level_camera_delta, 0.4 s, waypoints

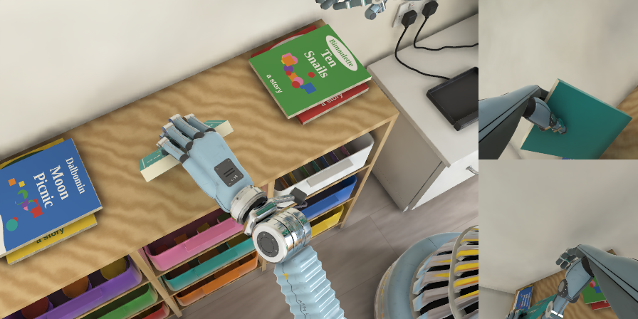R 164 603 606, -77 20 -61, -49 42 76, 108, tips 16 23 126, 25 155 127, 7 155 127, -11 156 122, -28 156 103. L -111 762 415, -54 78 32, 45 59 -67, 16, tips 16 -75 127, 25 -107 127, 6 -108 127, -11 -108 122, -28 -108 106. Camera 1685, -2 89 46, 100 2 0

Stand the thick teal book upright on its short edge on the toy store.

R501499500500500500500 L480481520471492487485t502484494i499509498m500503499r500503500l500501500
